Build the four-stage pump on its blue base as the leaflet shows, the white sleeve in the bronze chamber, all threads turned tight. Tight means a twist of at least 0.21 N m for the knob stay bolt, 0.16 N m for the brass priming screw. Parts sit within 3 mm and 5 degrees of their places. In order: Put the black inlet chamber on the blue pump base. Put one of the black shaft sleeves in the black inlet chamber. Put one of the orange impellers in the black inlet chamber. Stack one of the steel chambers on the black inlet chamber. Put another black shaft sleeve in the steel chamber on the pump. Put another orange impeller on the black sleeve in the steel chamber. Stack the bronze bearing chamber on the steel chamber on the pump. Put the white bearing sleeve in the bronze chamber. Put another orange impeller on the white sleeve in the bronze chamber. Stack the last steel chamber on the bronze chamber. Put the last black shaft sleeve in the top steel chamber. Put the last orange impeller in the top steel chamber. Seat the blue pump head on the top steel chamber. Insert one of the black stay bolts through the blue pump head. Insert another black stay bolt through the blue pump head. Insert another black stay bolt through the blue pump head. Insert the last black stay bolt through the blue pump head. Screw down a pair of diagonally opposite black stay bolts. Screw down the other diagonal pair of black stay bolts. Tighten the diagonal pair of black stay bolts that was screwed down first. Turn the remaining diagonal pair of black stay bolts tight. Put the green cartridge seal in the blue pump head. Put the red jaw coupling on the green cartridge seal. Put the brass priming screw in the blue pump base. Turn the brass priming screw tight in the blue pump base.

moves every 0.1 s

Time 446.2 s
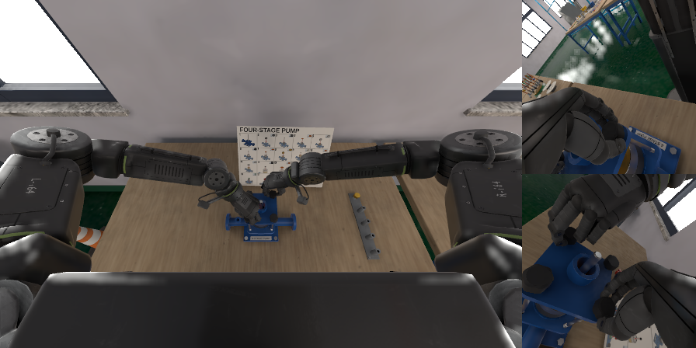C557 R509639320502600498405502532020t507523604i520556605m504556604r492534550l482533545e597565298 L488639299499600501418499558021t516476604i521443605m505443605r492466550l482467545e406562300 E500557

R499498498502569501500t506511498i499495499m501496499 L502498499499567500500t496489497r500499498l500499498
R499498499503557502500t505509498r499501498l500501498 L501498499499555499500t496490497r500499498
R499498499503536502500 L501497499499534499500t496489497
Lt497486496m500508497r500499499l500499499
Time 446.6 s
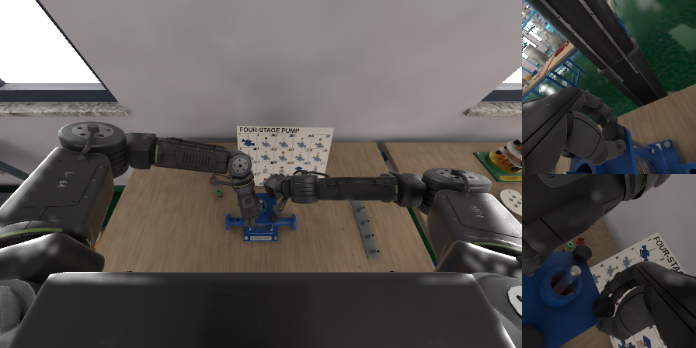C557 R509639321500600500444500583021t509523604i520557605m505557605r492534548l482534543e596581292 L488639300501600500469500595022t514477604i521443605m505443605r492465548l482466544e418565307 E500557

R499498499501505500500t503509498r500501499l500501499 Lt497485495m500509497
Lt498484495i498508498
Lt498485495r500499499
Lm499509497
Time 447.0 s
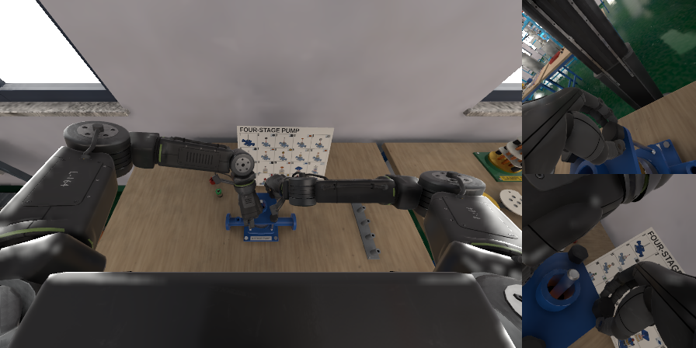C557 R509639321500600500448500585021t509522604i520557605m505556605r492535547l482535542e596582292 L488639300501600500472500596021t514476604i520443605m506442605r492464547l482465543e419565307 E500557

R499499498500495500500t502506499i500497499m500497499r500501500 L501498498500496500500t498490497i499505499m499507498e499498500
R499499498500476500500t501502500i500499500m500499500r500501500e508481505 L501498498501477501500t499497499i500502499m500502499e484496494
R499500498500455500500t500499500i500501500m500501500r500499500 L501498498501456501500t500501500i500499500m501499500r500501501
R500500497499440500500t500499500i500502500m500501500r500499500 L500499499500440500500t500501500i500498500m501498500e459494481
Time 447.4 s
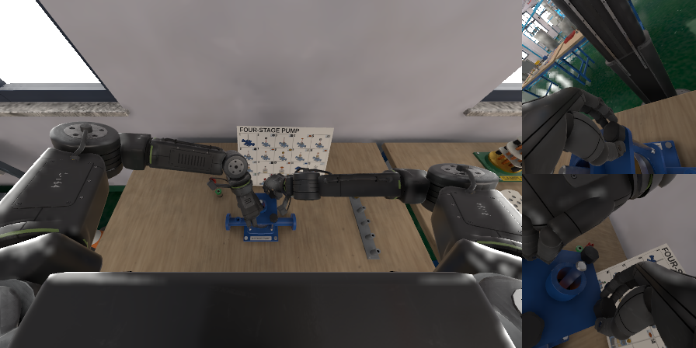C557 R509639320501600500424501565024t509521604i520557605m504558605r492535547l482535542e598577293 L488639300499600501445499584024t513478604i521442605m506442605r492464547l482465543e415564306 E500557

R500499498499436501500t500498500i500503500m500502500 L499499499500435499500t500501500i500498500m500497500
R501497501500441501500t500498500i500503500m500501500 L499499499500439499500t501502500i500498500m500497500
R501497504501448501500t501495500i500504500m500503499r500500501l500500501 L499499497500446499500t501503500i500496500m500497500e470500480
R501497505501451501500t502496500m501503499r500501504l500498504e482489515 L501499496499449498500e470520472
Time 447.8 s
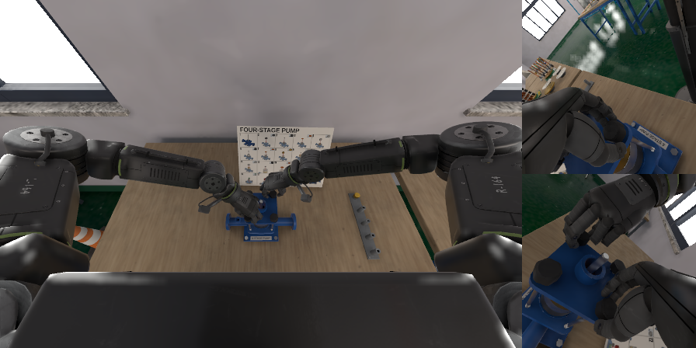C557 R510639320501600501400501504030t510518604i520561605m504561605r492535547l482535543e595559302 L488639300498600501405498530030t514481604i521438605m506438605r492465548l482465543e403561299 E500557

R500498503500445501500t502497500m501502500r500500504l500499503 L501499496500445499500t500503500i500498500l500500501e469540461
R499498499498438501500t502499500r500499503l501498505 L501499497500438499500t499502500i499500500r500502502l500501503
R499498497498433502500r500498503 L500499499501433500500t499502500r500501505l500501502
R498498497498431501500t501505500i500496500m500497500r500499505l501499504 L500499501502431499500t499496500i499504500m499504500r500501507l501502506
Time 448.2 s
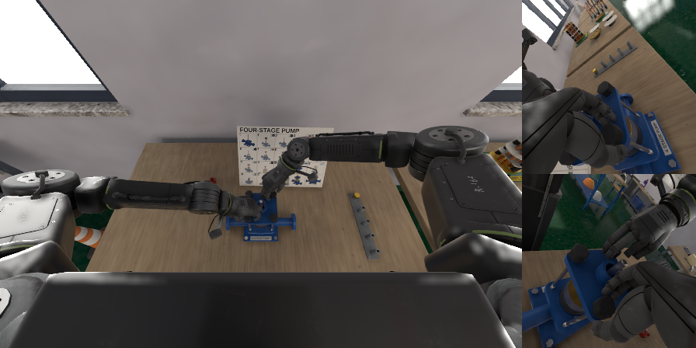C557 R509639321500600501421501439033t512516604i520562605m505562605r492533552l482533548e587564305 L488640299498600498407498463033t513483604i520437605m506438605r492466551l481466545e395576286 E500557

R499499498499431501500t501505500i500495500m500495500e448505521 L500499502503430499500i500504500m499505500
R499499499499444500500i500495500m500495500 L500498501503442499500i500504500m499505500
R500499500500484500500t501500500m500497500e483495508 L500498500502481499500t500497500i500504500m500504500e505514494
R501499499500525499500t501510498i499496499m500496498r500500499l500500499 L500499499501523500500t500493499m500504499
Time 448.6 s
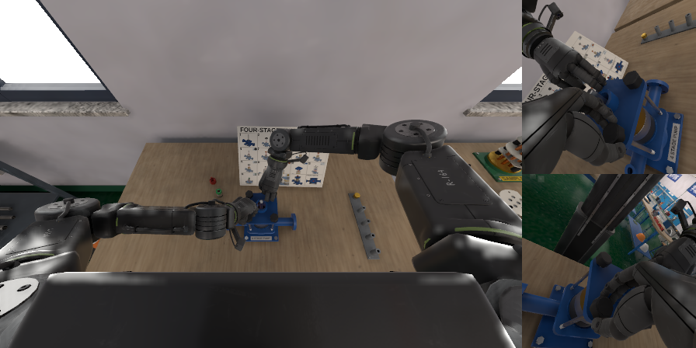C557 R509639321499600500458499409025t513519604i520557605m505557605r492534556l482532550e575566310 L489639299500600499436500423024t513479604i520442605m505443606r492466555l482467550e399591278 E500557

R502500499500554499500t502522493i499491497m499492496r500500498l500500498e539494486 L500500499501553501500t502479494i499509498m500510496r500500498l500500498
R503500498500564499500t503530488i498486495m499488494r500500497 L501500499500565500500t503469487i498515495m499515493
R502499498500568500500t505527490m499491497l501500498 L500499499500568499500t502473489i498514495m500513494r500500497
R502499497501567500500t506526490i498486496m500490497r500500498l501500498e533476487 L500498500500566499500t502474490i499513496m500514495l501500498
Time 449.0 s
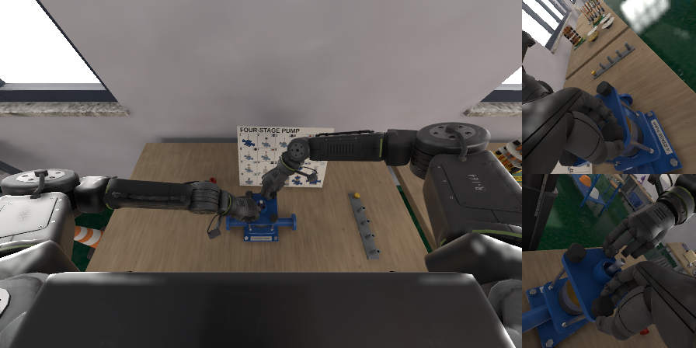C557 R509639321502600500409502459019t510523603i520556605m504554603r492533553l483533548e587563305 L488640298499600500401499485020t512476604i519444605m504443605r492466553l482467548e395576286 E500557

R501499497501560501500t506524491m500491497r500500498 L500498501500559499500t502477492i499511497m501512496r500500498
R501499495500552502500t506522493i498488497m500492497r500500498l500500498e517486492 L501498502500551499500t503480493i499510497m500511496r500500498l501499498
R499499494499549503500t505518495i498490498m500494498r500500498l500500498e522523480 L501498501500549499500t502483494i499508498m500510497r500500498l500500498
R498499494499554502500t505515496i498491498m501495499r500500498e526553468 L501498500500555500500t501486496i499507498m500508497r500500498
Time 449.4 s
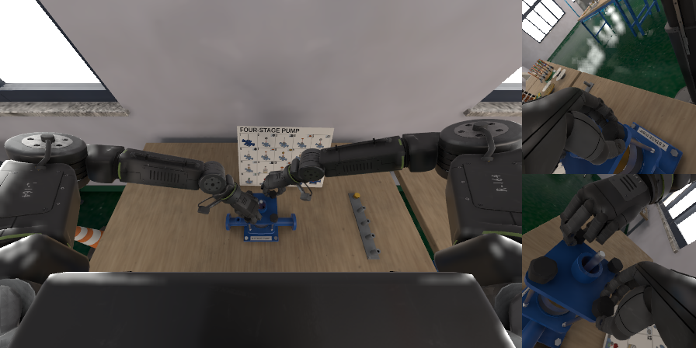C557 R509639321501600499402501519019t508523604i520556605m504554604r492533550l483533545e594558302 L488640299499600501411499545020t515476604i521443605m505443605r492466550l483467545e402564298 E500557

R499499496501562501500t507513497i499493498m501496499r500500498l500501498e518564466 L501498499500562500500t499489497i499506499m500507498r500500498l500500498
R500499497502568500500t506511498i499496499m501497499r500501498e503562472 L501498498499567500500t497490498r500500498
R499498498503558501500t504506499i500497499m500498499r500500499 L501498498499555499500t498494499i499505499m500505499
R498499498502519502500t500501500i500498500m500498500r500500501l500499501 L500498498499517500500t500498500i500501500m500501500r500500501l500500501
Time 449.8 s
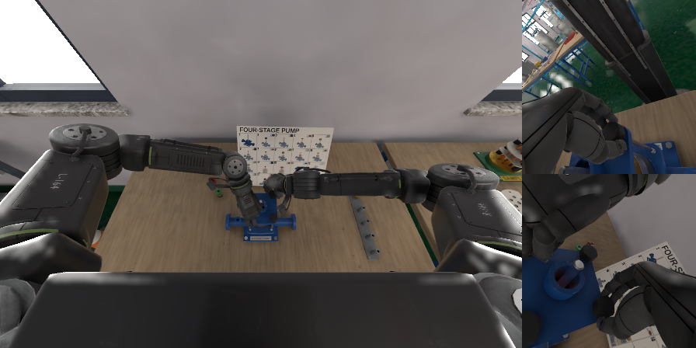C557 R509639321501600499435501576021t508523604i520557605m505557605r492534549l482534544e598577293 L488639299500600501458500591022t515478605i520443605m505444606r492467549l482467544e414565305 E500557

R498500498501476501500t499499500i500499500m499499500l500499501 L500499499500476500500t501500500i500499500m500499500
R498500497500446500500t500498500i499500500m499500500e503455518 L499499499500447501500t500500499i500498500m500498500e465496483
R499499497500437501500t500498500i499501500m500501500 L499499498500437500500t500501499i500497499m500497499
R500498500500441502500t500497500i500502500m500501499 L499499498500440499500t500502500i500497500m500497500
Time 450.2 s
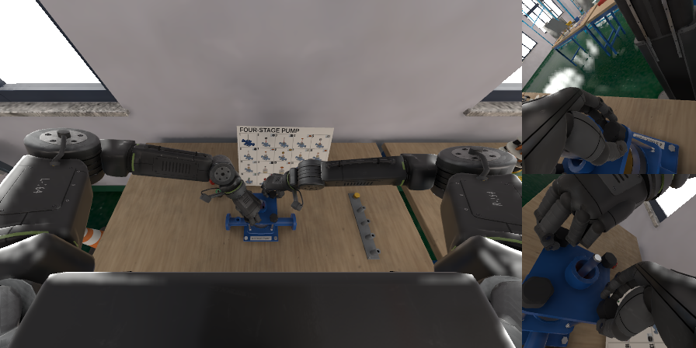C557 R509640319501600499405502531025t507521604i519558605m504559605r492533550l482533545e598569297 L488639300498600501417498556026t515479604i521440605m505441605r492467550l482467545e407564301 E500557

R502497504501448502500t501494500i500505500m501504499r500500502l500500501e480462525 L500499497500445498500t500505500i500495500m500496500r500500501l500500501
R501497505501449501500t504494500m501505499r500500503l500500502e481490515 L500499497500447499500t498505500i500498500r500500502l500500503e472516474
R500497503500444501500t504496500m501503500l500500503e480513510 L501499496499444499500i499499500m501498500
R499497499499438501500t504499501r499501503l500500502 L501499497500439499500r500500502l500500503
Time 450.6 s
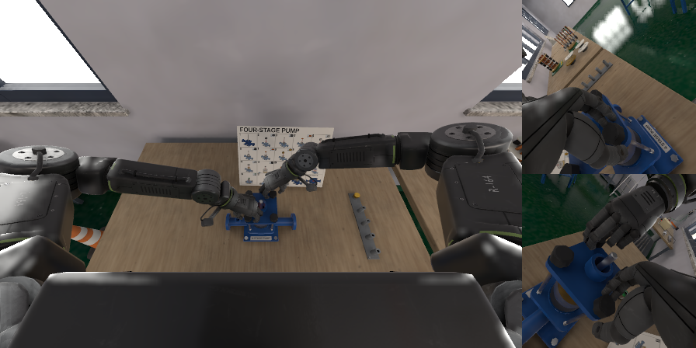C557 R510639321502600501404502471035t511515604i520562605m505563605r492533553l482532547e592561303 L488639299498600499400498497034t514484604i520437605m505438605r492467552l482467548e398567293 E500557

R498498497499434502500r499500503 L501499499501435499500
R498498497499432501500t502505501i500495500m500497501l500500503e453512520 L500499500502432499500t499495500i500504500m500505500r499500503l500500502
R498499498499432500500t501506500m500496501e446503522 L500499501502430499500t499496500i500505500
R499499499499448500500t501507500i500495500 L500498501502445499500t499496500i500505500m500505500
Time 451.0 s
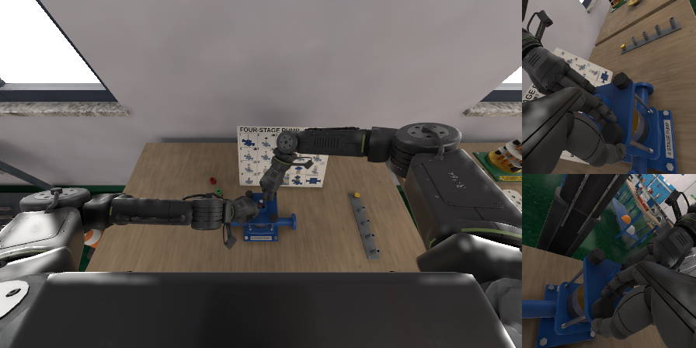C557 R509639321499600500451500413027t513519605i520558605m505560606r491533555l482532550e579566309 L488639299499600498429498430027t513480604i520441605m505441606r491467555l482467550e396585281 E500557

R500499499499488499500i500496500m500495500e486496506 L500498501502486499500t500497500i500505500m500501500
R501500499500528499500t500507498i500497499m500497499 L500499500502527500500t500497501
R502500499500555499500t501517495i499493498m500493497r500501498l501500498e539494486 L500500499501555501500t500497500i500502500m500503499
R502500498500565500500t502522492i499490496m500492496r500500497 L500500499501565500500t501484496i499508498m500509497r500499499l500500499
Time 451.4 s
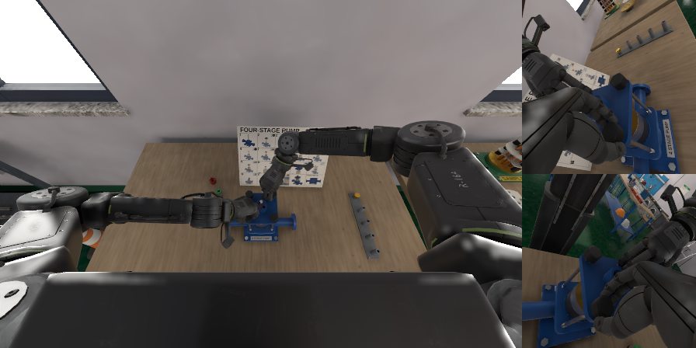C557 R509639321500600500430500428021t511522604i520557605m505555604r491534554l482532549e580564309 L488640299498600500413498450024t513479605i520443606m505442605r491467555l482467550e395584281 E500557

R502499498500568500500t504519494i499491497m500494497 L500499499500568499500t503474489i498514495m499515494r500500497l501500498
R501499498501566500500t506519494i499489497m500494498r500500498l501500498e531475488 L499498501500564498500t502478492i498511496m499513495
R501499497501559501500m500493498r500500498l501500498 L499497502500557499500t501481494i499510497r500500498l501500498
R500498495500551502500t506517495r500500498e516488492 L500497503500550499500t500483495i499508498m500511497r500500498l501500498
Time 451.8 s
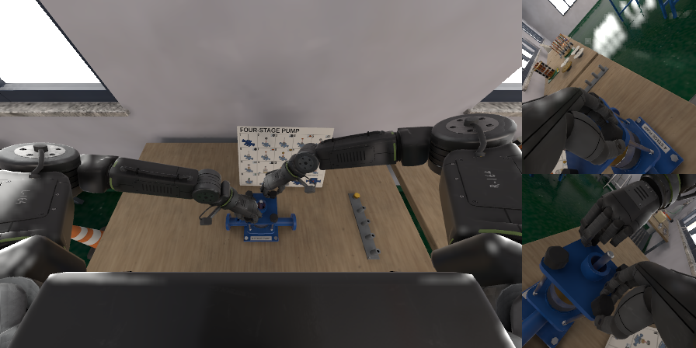C557 R510639322502600501400502494020t511524604i521557605m505555604r492533552l483533547e591557305 L488640299499600500402499520020t515477604i520445605m504443605r491466552l482467548e398566294 E500557

R498499493499547503500t505516495m500494498r500500498l500500498e523523480 L501497503500548500500t499486496i499507498m501509497r500500498
R498499494499553502500t505514496i498490497m500495498r500500498l500500498e526554468 L501497501500554500500t497489497m501509498r500500498l500500498
R499499496501561501500t508514496i498492498r500500498e518564466 L502497501500561500500t495492498i499506499m501508498r500500498l500500498
R500498497502568501500t506513497i499495499m500496499r500501498l500501498e504562471 L501497500499567499500t494494498i499506499m500507498r500500498
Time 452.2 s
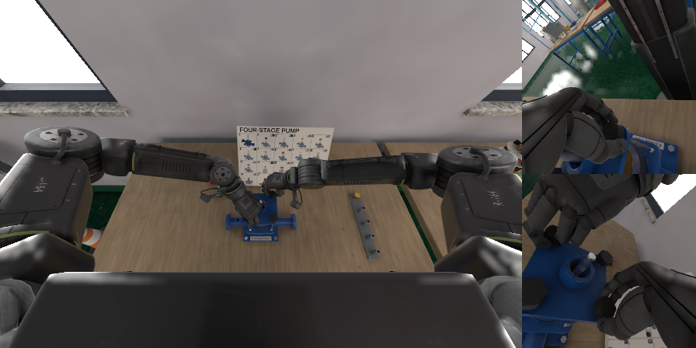C557 R509639320502600498414502551020t508523604i520556605m505556604r492533550l482533545e598568297 L488640299499600501432499573021t516477604i520443606m506443606r492467550l482467545e407564301 E500557

R499498498503564501500m500496499 L501497500499562499500t493495498i499505499m500506498r500499498l500500498
R499498498503544502500 L501498499499543500500t495496499i499505499l500499499
R498498498502523501500t505511497i499493498r500501499l500501499 L501498499t497497499i499504499m500505498
Rt505510497 Lt498496499i499506498r500499500
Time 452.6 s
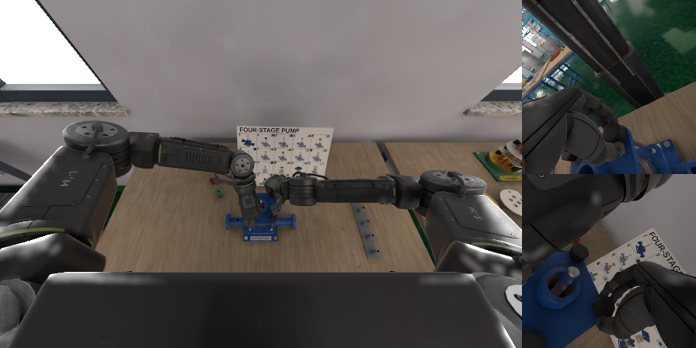C557 R509639321500600500447500585020t508524604i521557605m505557605r492534548l482534543e596582292 L488639299500600500471500596022t511478604i520443606m506444606r492466548l482466544e419565307 E500557

Rt504510498r500501499 L499498499500503500500t499495499r500499501l500500501
Rl500501499 Lt501494499
Rr500501499 Lt502492498i499507498m500505498r500499500
L499499499500500500500l500499499
